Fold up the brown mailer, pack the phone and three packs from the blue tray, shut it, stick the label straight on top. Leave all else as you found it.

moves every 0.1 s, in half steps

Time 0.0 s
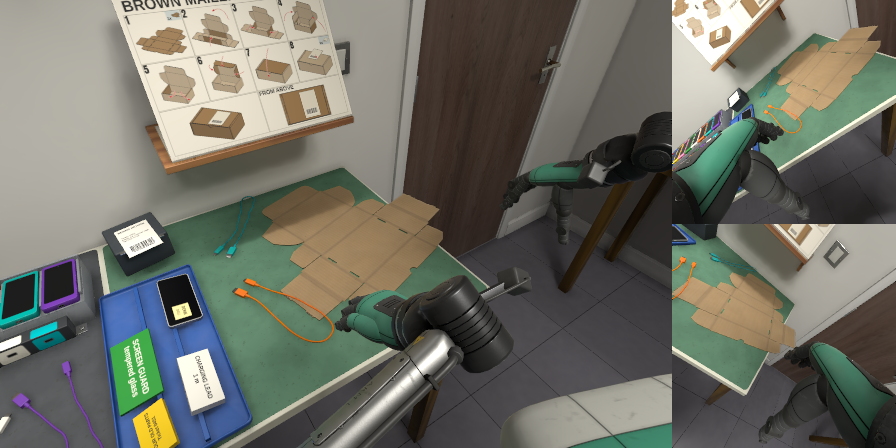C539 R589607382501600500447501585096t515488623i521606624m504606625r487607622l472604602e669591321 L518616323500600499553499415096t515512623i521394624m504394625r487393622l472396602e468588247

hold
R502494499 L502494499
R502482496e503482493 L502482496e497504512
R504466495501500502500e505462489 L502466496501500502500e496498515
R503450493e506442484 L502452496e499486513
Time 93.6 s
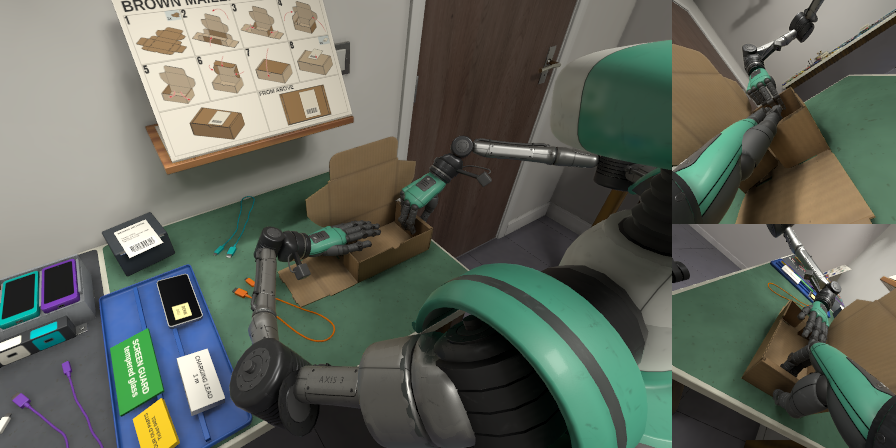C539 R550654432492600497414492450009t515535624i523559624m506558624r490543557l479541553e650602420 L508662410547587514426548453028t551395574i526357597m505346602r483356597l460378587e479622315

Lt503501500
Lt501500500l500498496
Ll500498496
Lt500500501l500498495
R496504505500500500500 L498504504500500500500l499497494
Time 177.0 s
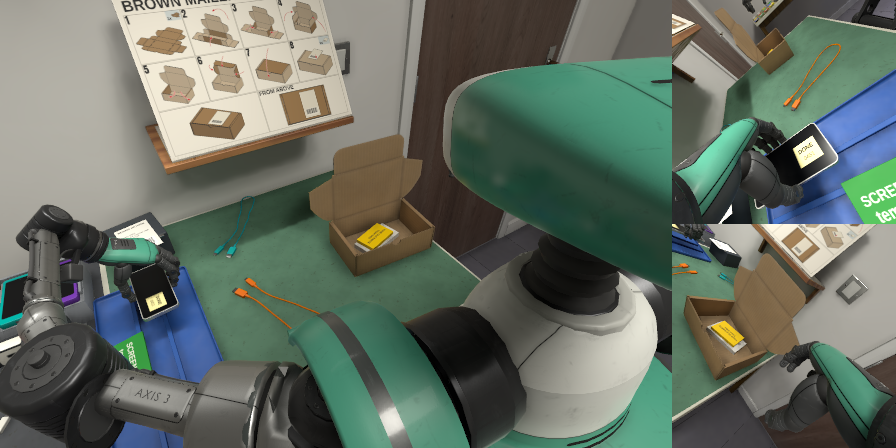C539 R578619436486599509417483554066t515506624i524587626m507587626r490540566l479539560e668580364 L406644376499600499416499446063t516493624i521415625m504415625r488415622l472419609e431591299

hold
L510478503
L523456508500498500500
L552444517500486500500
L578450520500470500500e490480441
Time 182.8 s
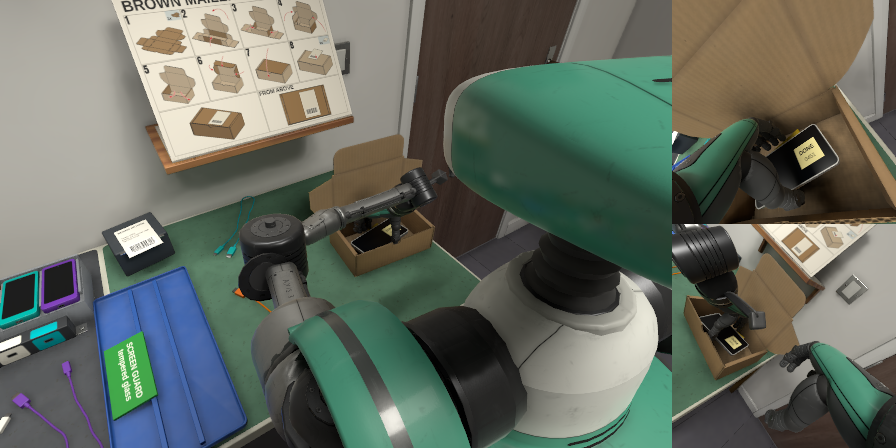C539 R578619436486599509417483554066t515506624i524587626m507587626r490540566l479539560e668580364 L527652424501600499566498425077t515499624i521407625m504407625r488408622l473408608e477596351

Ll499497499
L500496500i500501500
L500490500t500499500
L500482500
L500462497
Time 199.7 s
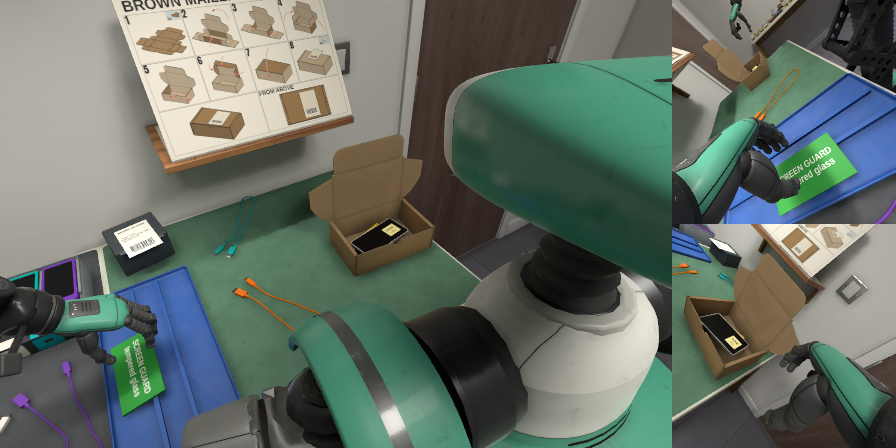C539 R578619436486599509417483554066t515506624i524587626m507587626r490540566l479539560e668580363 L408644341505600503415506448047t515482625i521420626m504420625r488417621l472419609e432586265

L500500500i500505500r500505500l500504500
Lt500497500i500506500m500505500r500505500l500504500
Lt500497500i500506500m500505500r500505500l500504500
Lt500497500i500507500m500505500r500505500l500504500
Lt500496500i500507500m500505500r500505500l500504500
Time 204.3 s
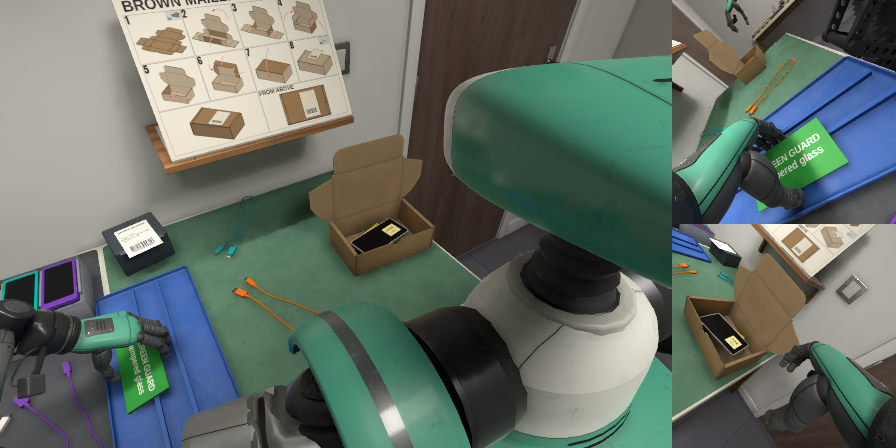C539 R578619436486599509417483554066t515506624i524587626m507587626r490540566l479539560e668580363 L409657342506600504416507447073t515498624i521410626m504409625r487409622l472410609e431589267

Li500503500
Lt500499500i500499500m500501500l500501500
Lt500494501i500501500m500502500
Lt500489500i500503500m500503499r500501500
Lt501488500i500505500
Li500506500m500503500
Lt501489500i500507500m500505500r500501500l500501500
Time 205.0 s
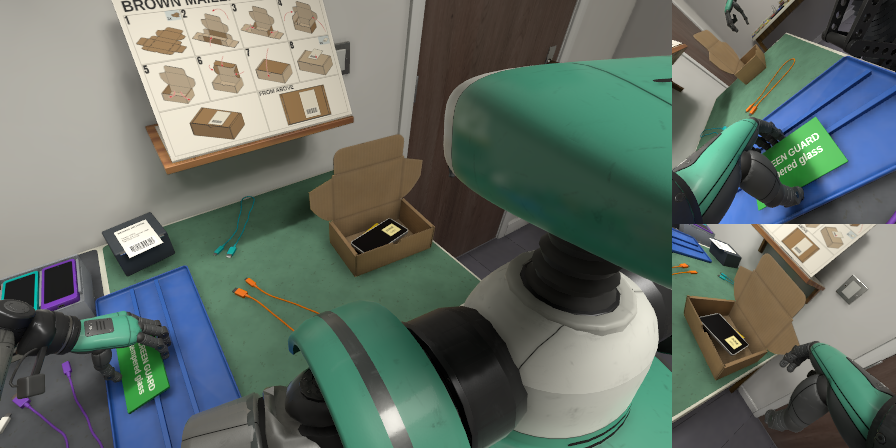C539 R578619436486599509417483554066t515506624i524587626m507587626r490540566l479539560e668580364 L409657342506600504416507447069t515495625i521411625m504410625r487409622l472413609e431589267

Li500507500l500502500
Lt500489500m500505500
Lr500501500
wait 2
L500494500
L500486500
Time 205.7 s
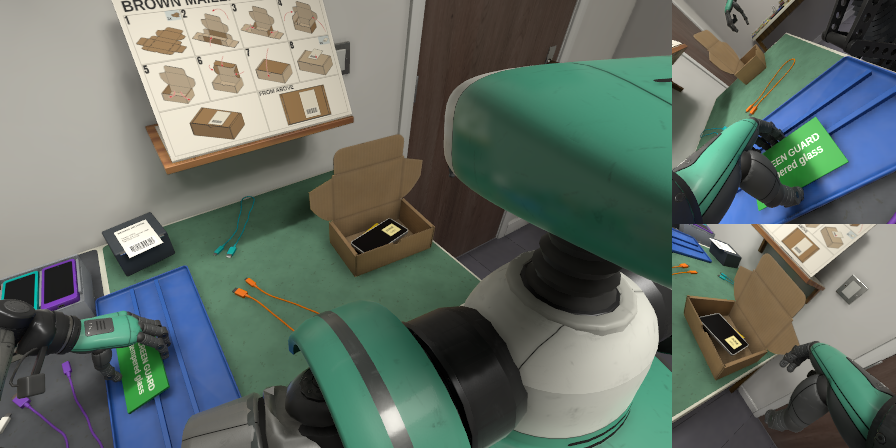C539 R578619436486599509417483554066t515506624i524587626m507587626r490540566l479539560e668580363 L409656342506600504416507447067t515494625i521412625m504412625r488409622l472415609e431589267

L500464500t501488500i500507500r500501500l500501500
L500446500t501490499i500507500m500505500r500501500l500504500
L500442500t500491499i500507500m500506500r500501500l500506500
L500454500t500492499i500507500m500507500r500501500l500507500
L502476499t499501500i500502500m500502500r500503500l500501500
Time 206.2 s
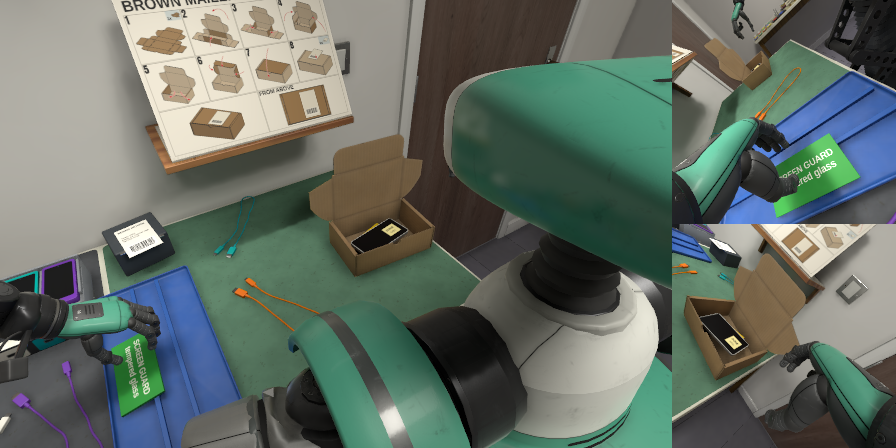C539 R578619436486599509417483554066t515506624i524587626m507587626r490540566l479539560e668580363 L409646342506600504416507447040t516477624i521423625m504420625r488411622l472421609e432586265

Lt499500501i500505500m500505500r500505500l500504500
L500500500t500499501i500505500m500505500r500505500l500504500
Lt500498500i500505500r500505500
Lt500496500i500505500m500505500r500505500l500505500
Lt500496500i500505500m500505500r500505500l500505500
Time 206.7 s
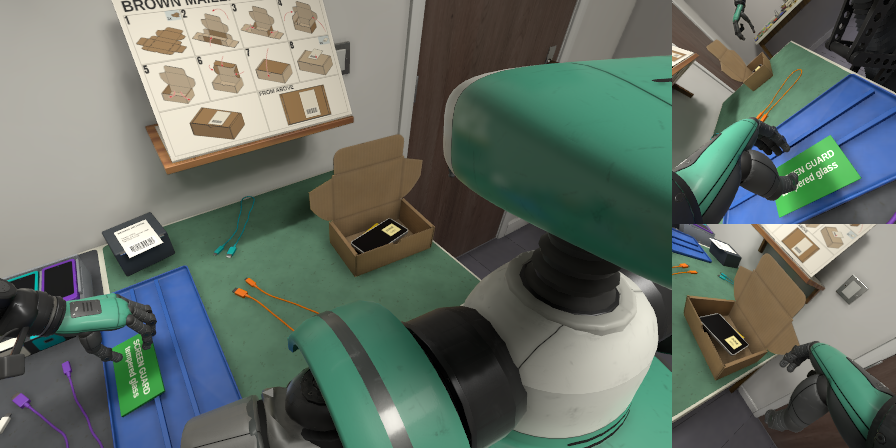C539 R578619436486599509417483554066t515506624i524587626m507587626r490540566l479539560e668580363 L409645342506600504416507447032t515476624i521430625m504427625r488418622l472426609e432586265

Li500505500m500505500r500505500l500505500
Lt500496500i500506500m500505500r500505500l500505500
Lt500496500i500505500m500505500r500505500l500505500
Lt500496500i500506500m500505500r500505500l500505500
Lt500496500i500506500m500505500r500505500l500506500
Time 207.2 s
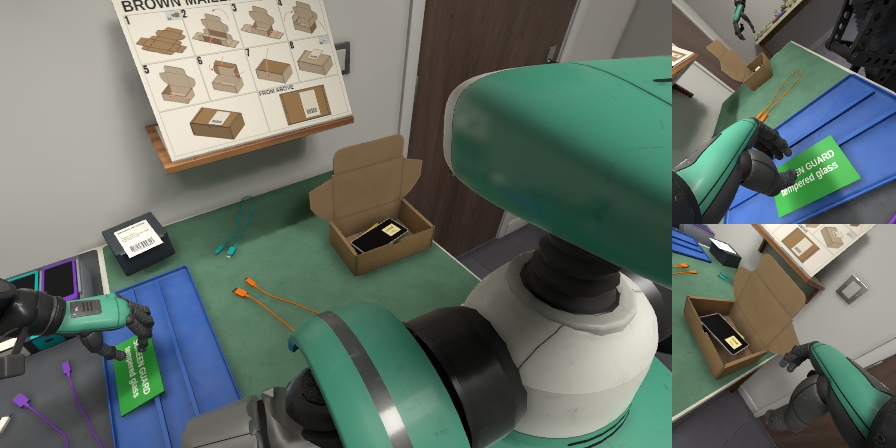C539 R578619436486599509417483554066t515506624i524587626m507587626r490540566l479539560e668580363 L409645342506600504416507447018t515470625i521438626m504435625r488425622l472434609e432586265

Lt500496500i500506500m500505500r500505500l500506500
Lt500496500i500506500m500505500r500505500l500506500
Lt500496500i500506500m500505500r500505500l500506500
Lt500495500i500506500m500505500r500505500l500506500
Lt500495500m500505500r500505500l501505500
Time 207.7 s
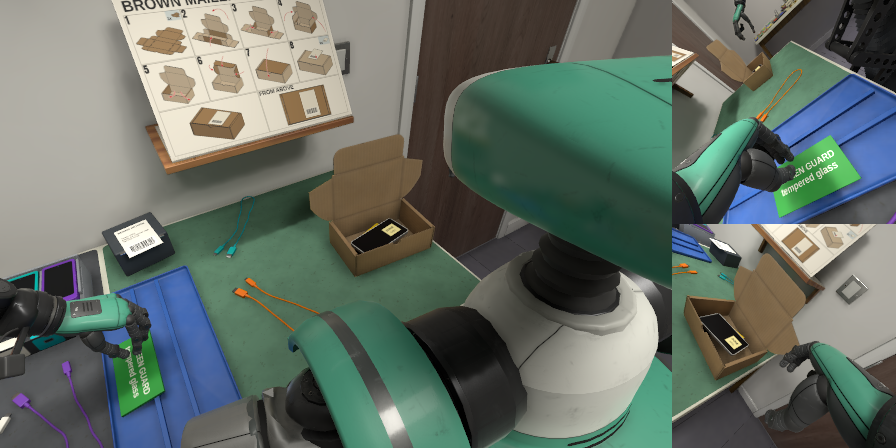C539 R578619436486599509417483554066t515506624i524587626m507587626r490540566l479539560e668580363 L409645342506600504416507447004t515464625i521447626m504443625r488433622l472444609e432586265

Lt500499500i500500499m500501500r500509500l500501500
L502500496t499507500i500489500m500493500r500502500l500490500
L504504492t499513500i500484501m500487500r500494500l500483500
L507510485502500499500t500517500i500480500m500484500r500491500l501485500
L510514480502500496500t500518500i500483499m500483500r500487500l500482500
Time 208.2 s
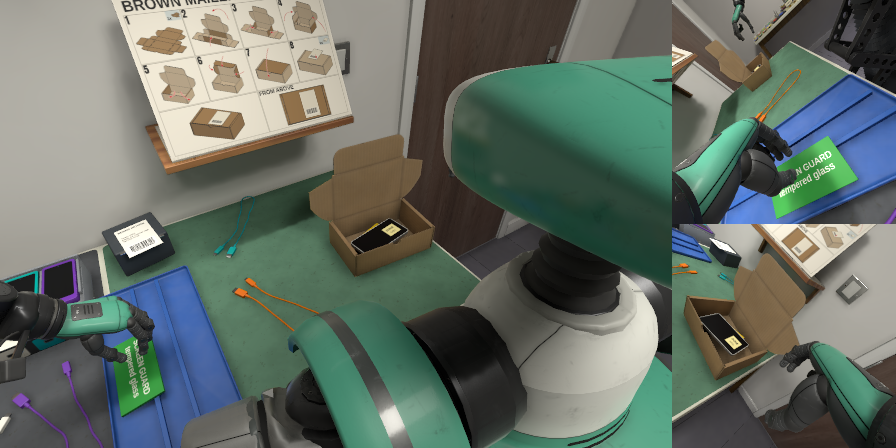C539 R578619436486599509417483554066t515506624i524587626m507587626r490540566l479539560e668580363 L410646340507600504416508447024t515473625i521435627m504433625r488433622l472431610e432586263

L511514477502502496500t500518500i500480499m500482500r500483500l500481500
L511514477502502496500t500518500i500480499m500482500r500479500l501483499
L511514477t500519500i500480500m500482500r500480500l501487497
L512516476502500496500i500487500m500487500r500485499l500490496
L512516476502502496500l499492497
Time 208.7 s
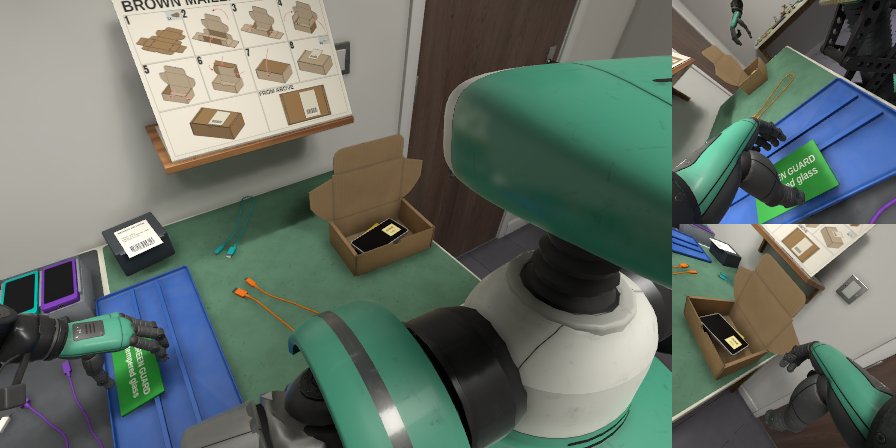C539 R578619436486599509417483554066t515506624i524587626m507587626r490540566l479539560e668580363 L413649335510599506416511448080t515501625i521405626m504406626r488406622l473407608e433584259

L511516477502502496500l500497499
L509514481
L507510485l500499500
L506508491502500499500
L502510496
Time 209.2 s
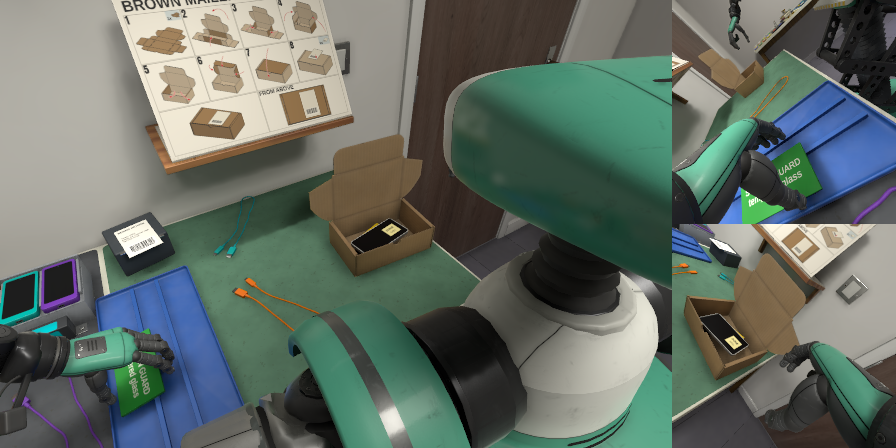C539 R578619436486599509417483554066t515506624i524587626m507587626r490540566l479539560e668580363 L415653331512599507415514448085t515503625i521404626m504403626r488402621l472403606e435583256

L502512499
L504514502
L509512506
L513506508
L517502510t500499500
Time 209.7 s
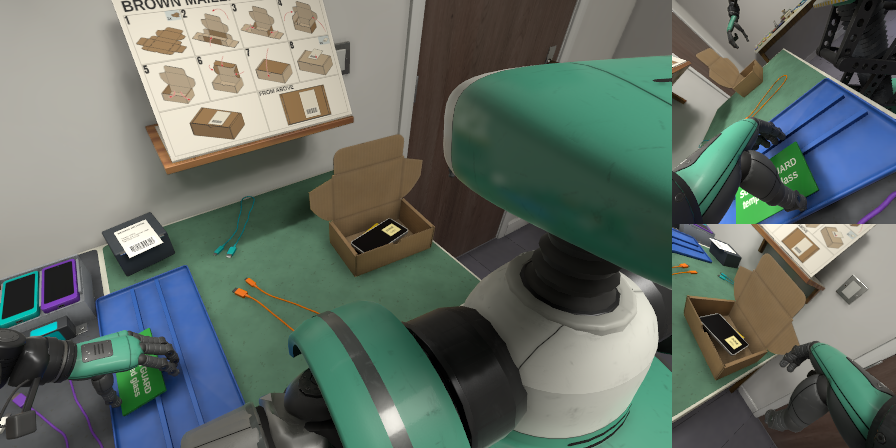C539 R578619436486599509417483554066t515506624i524587626m507587626r490540566l479539560e668580364 L416655331512599507416514448086t515504625i521404626m504403626r488402621l472403606e434583256

L517502510
L511494509
L504482505
L491476509497494500500
L476476518494486502500
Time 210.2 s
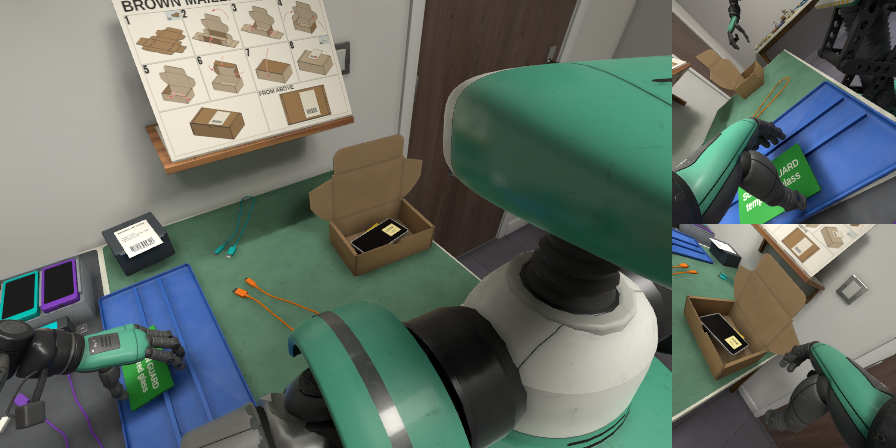C539 R578619436486599509417483554066t515506624i524587626m507587626r490540566l479539560e668580364 L418653333512599507416513447085t515503625i521404626m504403626r488402621l472403606e435582256

L465484530494476505500
L461492538492472506500
L464496536494474505500
L473498527494480505500
L484498516497488502500
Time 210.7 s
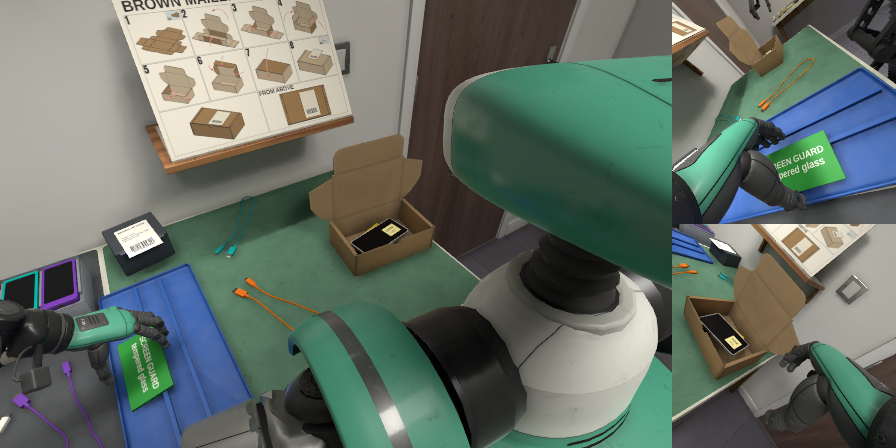C539 R578620436486599509417483554066t515506624i524587626m507587626r490540566l479539560e668580363 L409651341507600502428507431085t515503625i521404626m504403626r488402621l472403606e433585260

L493498507498494501500
hold
hold
L502500499
L503500498500502500500t500505500i500495500m500495500r500495500l500495498
L513504493500506503500t500510498i500490498m500489499r500490500l500491495
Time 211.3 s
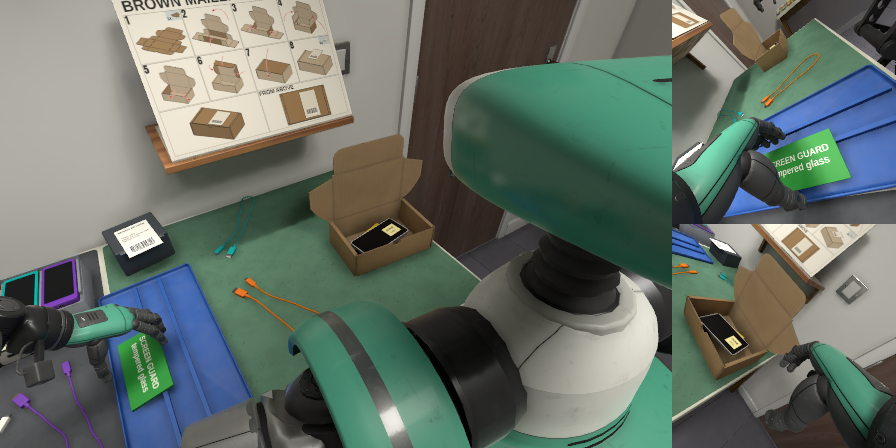C539 R578619436486599509417483554066t515506624i524587626m507587626r490540566l479539560e668580363 L409651342507600501430506429087t515504625i521402626m504402626r488401621l472402606e433585261

L522506486500512503500t500512496i500488496m500487497r500488498l500490494
L536510479499518506500m500491498
L546512475499522506500
L549516472499524508500
L542516477497520507500
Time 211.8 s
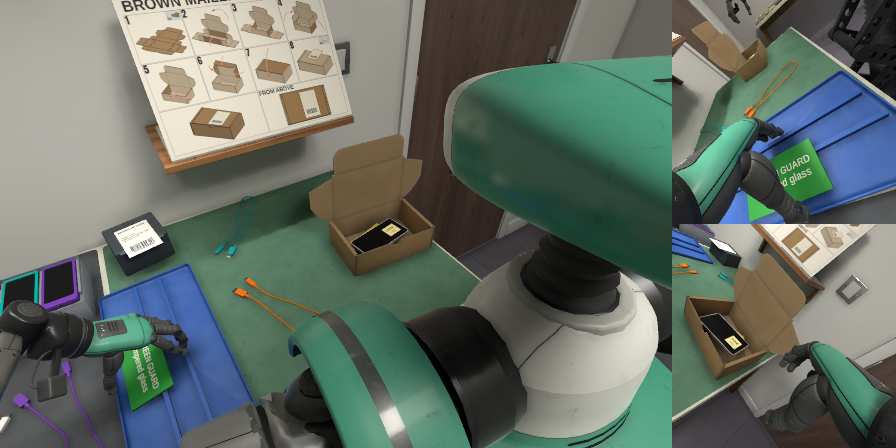C539 R578619436486599509417483554066t515506624i524587626m507587626r490540566l479539560e668580363 L417653337502600500420501441096t515516621i521394624m504390624r487389619l472392600e434582256

L528516485498514504500
L513516493500506500500
L503514498
L500512500
L499508498i500495497
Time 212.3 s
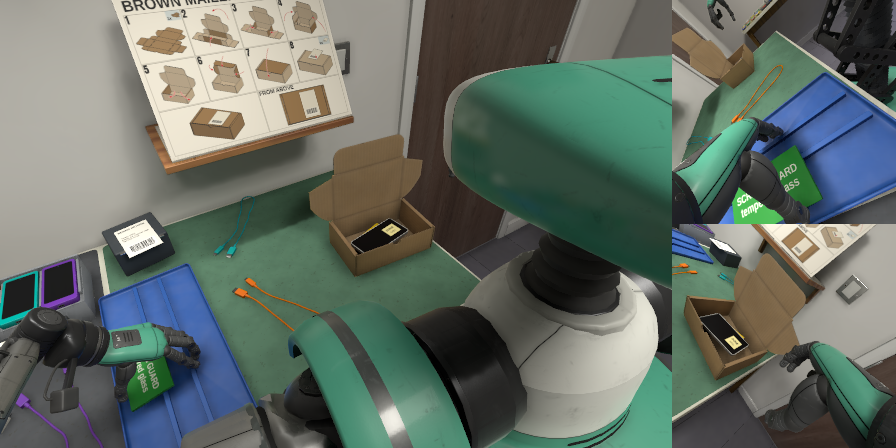C539 R578619436486599509417483554066t515506624i524587626m507587626r490540566l479539560e668580364 L421657335500600500416500446096t515516621i521393624m504389624r487389619l472392600e435582255

L499508498i500495497
Li500494496
Li500494496
Li500496497
Li500499499
Lt501501500i500502501m500502501l500502501
L500498500i500507503m500508502r500506502l500506504
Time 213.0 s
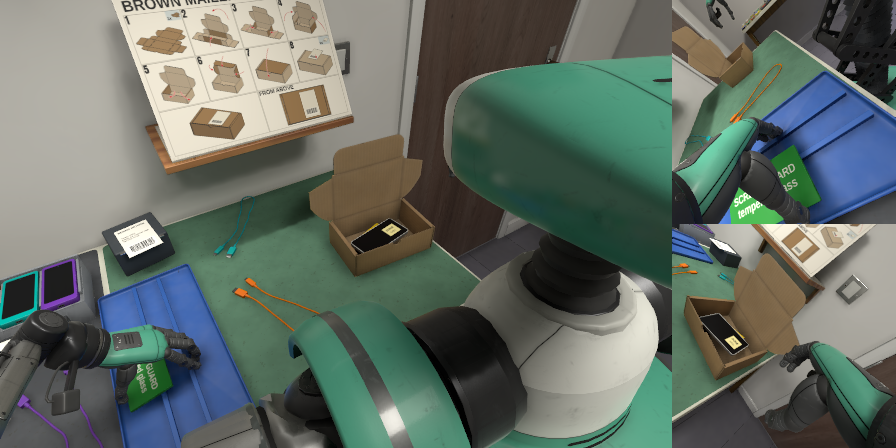C539 R578619436486599509417483554066t515506624i524587626m507587626r490540566l479539560e668580363 L421658334500600500416500446096t515517621i521392623m504390624r487389619l472393600e435582255

L500496500502500499500i500502501m500512502r500511502l500509505
Lt500492502i500505502m500502500r500507502l500504503
L500498500r500503501
L500498500t500489504i500506502m500499501r500502500l500501501
Li500504501m500501501r500503500l500502501
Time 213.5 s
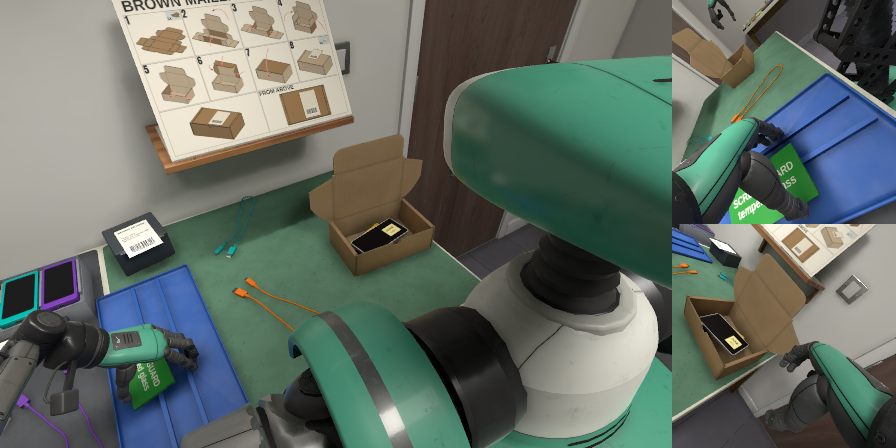C539 R578619436486599509417483554066t515506624i524587626m507587626r490540566l479539560e668580363 L421657334500600500416501446096t515511623i521398625m504394625r488398622l472399604e435582255

Lt500496502
hold
Lt500493502i500504500m500504500r500503500l500501500
Li500503500r500504500l500501501
Li500502500
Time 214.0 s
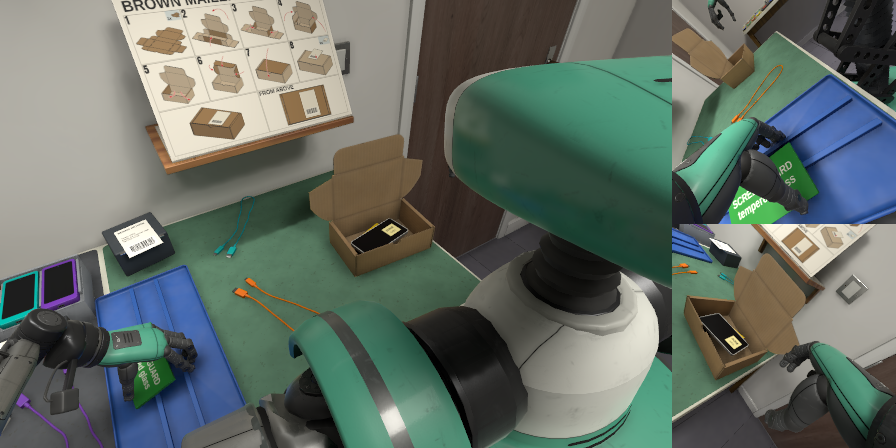C539 R578619436486599509417483554066t515506624i524587626m507587626r490540566l479539560e668580363 L421657335500600500416500446090t515507625i520405627m504399626r488403621l473405607e435582255

Lt500495501i500500499
Li500499499
Li500499499
Lt500496501i500499499m500501500r500501500
Lt500495501i500500499
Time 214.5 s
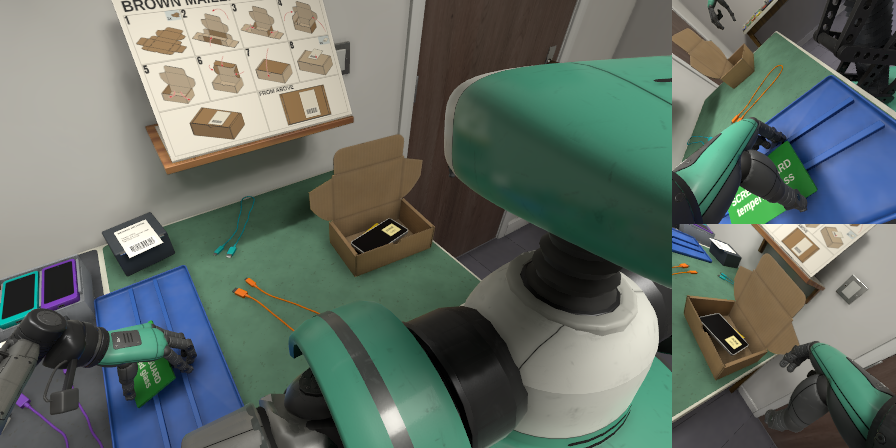C539 R578619436486599509417483554066t515506624i524587626m507587626r490540566l479539560e668580364 L421657335500600500416500446087t515505625i520407628m504400626r488404621l473404606e435582255

Lt501493502i500500499m500502500
Lt501492502i500500499
Lt501492502i500501499
L500500500t501491502i500501499m500501500
L499494498t501491502i500501499m500501500
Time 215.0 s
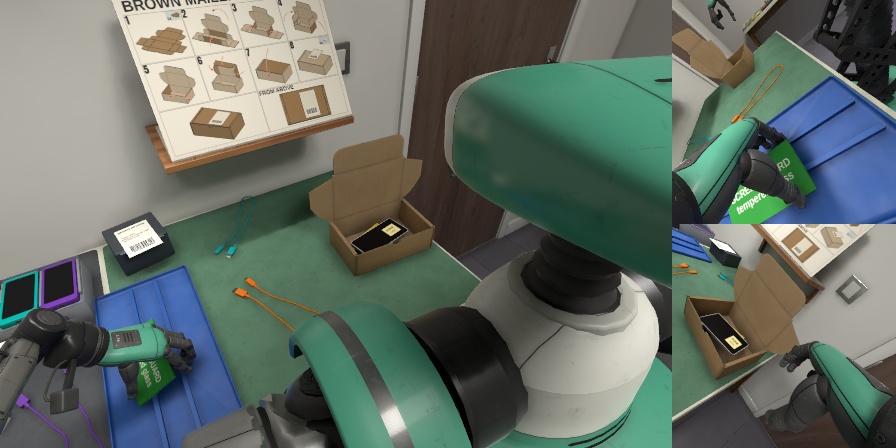C539 R579619436486599509417483554066t515506624i524587626m507587626r490540566l479539560e668580363 L421657335500600500416500446080t515501626i520409628m504402626r488405621l473404606e435582255

L499484498t500491501i500501499m500501500
L498474501t500494501i500500499m500501500
L480472520503492498500t500502500i501496498m500499500r500497500l500498499
L453476544502482496500t500502500i501495498m500499500
L441484555504478495500t500501500i501496498m500501500r500497500
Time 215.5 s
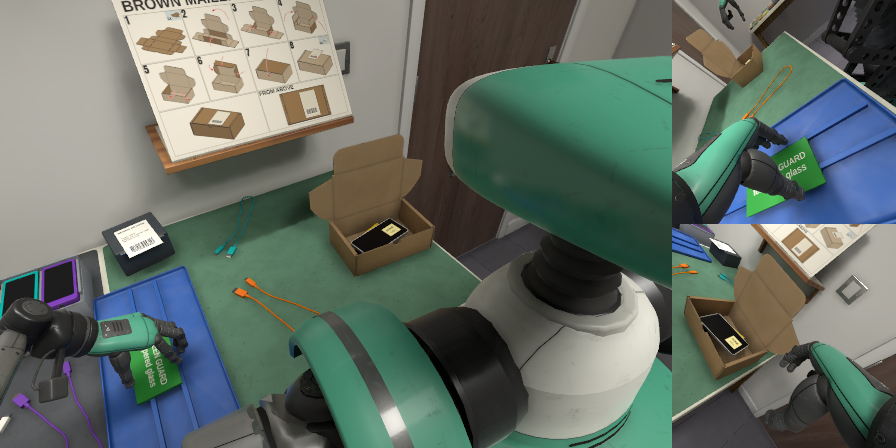C539 R579619435486599509417483554066t515506624i524587626m507587626r490540566l479539560e668580363 L417651338502600501419502441072t515495627i521413629m504402626r488403622l472402606e434583257

L449490549502480496500t500513497i500487497m500500499l500497499
L468494531502488499500t500509498i500489497l500496498
Lt500503499i500493499m500501500l500499500
Lt500504499i500497499m500499500
Lt500499500i500501500m500501500l500502501
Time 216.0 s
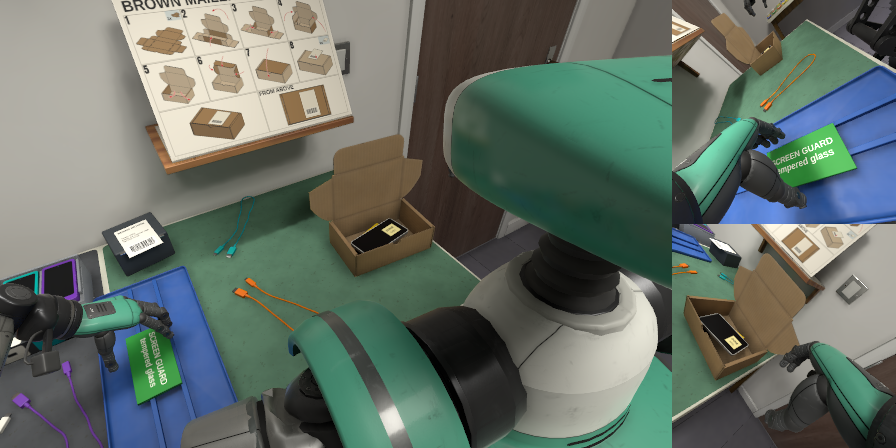C539 R578619436486599509417483554066t515506624i524587626m507587626r490540566l479539560e668580364 L410650345503600503425504434085t515502625i521401626m504403625r488402622l472400605e432586263

L499500498t500490501i500506501m500503500
L502502499500502500500t500479502i500510502m500506500
L509506499500512503500t500503499i500499499m500499500
L518512497498522504500
L522522496496526505500
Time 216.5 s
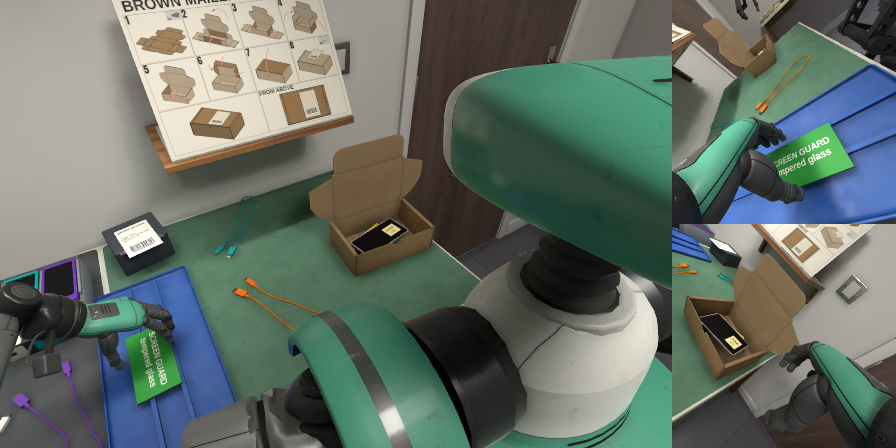C539 R578619436486599509417483554066t515506624i524587626m507587626r490540566l479539560e668580363 L411651345502600502420503440079t515499626i521404626m504404625r488402622l473402605e432587264

L520528498495524504500m500498500
L514528499
L508520501
L507510503
L507502503
